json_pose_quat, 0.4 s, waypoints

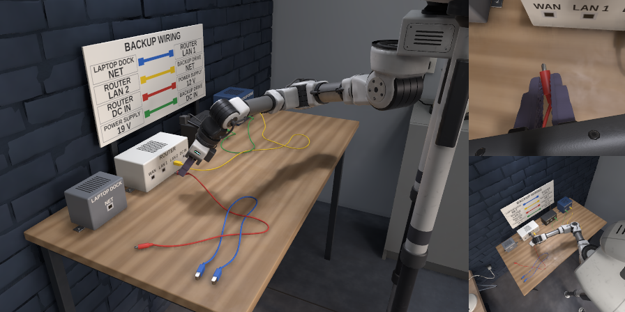R 765 189 80, 54 19 -82, 32 -95 -1, 10. Base. Camera 175 995 597, 42 -80 -43, -89 -46 -1
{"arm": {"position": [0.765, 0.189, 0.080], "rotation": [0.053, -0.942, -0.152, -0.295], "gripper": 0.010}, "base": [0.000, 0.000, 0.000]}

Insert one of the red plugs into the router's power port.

{"arm": {"position": [0.808, 0.056, 0.065], "rotation": [0.013, -0.954, -0.032, -0.297], "gripper": 0.000}}
